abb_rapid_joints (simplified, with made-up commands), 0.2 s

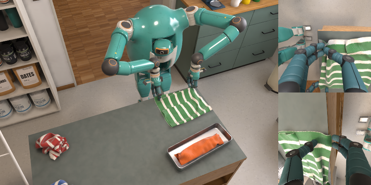R joints 87 53 -95 138 -131 80 112, 347 -125 871, 38 -1 -92, -92 2 -38, 37, tips 0 -28 145, 12 26 147, -12 26 147. L joints 106 53 -106 122 -91 60 88, 356 115 893, 2 0 -100, 100 -2 2, 0, tips 0 5 142, 12 -8 145, -12 -7 145. Torso joints 483. Base. Camera 1281 -576 2101, -62 22 -76, 34 94 -1
T_ROB_R: MoveAbsJ [87.0,53.3,-95.3,138.3,-130.9,80.0,112.3], v10, fine, tool0;
T_ROB_R: g_MoveTo 36.9;
T_ROB_R: Set_thumb [0.0,-27.8,145.1];
T_ROB_R: Set_index [11.5,26.3,147.0];
T_ROB_R: Set_middle [-11.5,26.1,146.7];
T_ROB_L: MoveAbsJ [106.2,52.6,-106.1,122.2,-90.5,60.0,87.5], v10, fine, tool0;
T_ROB_L: g_MoveTo 0.0;
T_ROB_L: Set_thumb [0.0,4.7,141.9];
T_ROB_L: Set_index [11.5,-8.1,145.0];
T_ROB_L: Set_middle [-11.5,-6.8,144.6];
Set_torso [483.0];
Set_base [0.0,0.0,0.0];

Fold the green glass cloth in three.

T_ROB_R: MoveAbsJ [87.4,53.6,-94.9,138.3,-130.2,79.9,112.0], v30, fine, tool0;
T_ROB_R: g_MoveTo 36.8;
T_ROB_R: Set_thumb [0.0,-28.3,145.0];
T_ROB_R: Set_index [11.5,26.2,147.1];
T_ROB_R: Set_middle [-11.5,26.4,146.8];
T_ROB_L: Set_thumb [0.0,-11.8,132.4];
T_ROB_L: Set_index [11.5,7.2,137.7];
T_ROB_L: Set_middle [-11.5,8.2,137.2];
